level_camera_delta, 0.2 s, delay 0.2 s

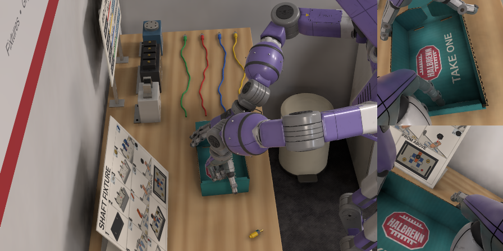R 23 1456 1440, -2 99 -11, -100 -3 -4, 96, tips 17 -37 105, 27 143 97, 5 144 110, -17 145 97. L 33 1447 1262, 22 87 -44, 41 -49 -77, 42, tips 15 -4 123, 24 -84 126, 6 -38 57, -9 -38 58. Base. Camera 1498, -4 68 73, 100 6 0

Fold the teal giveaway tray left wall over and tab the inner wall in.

R498516502501500505500t497501500i500500500m500498502r500500500 L500506488497499496498t499500500i499507499m498499507r499499502 B500500500
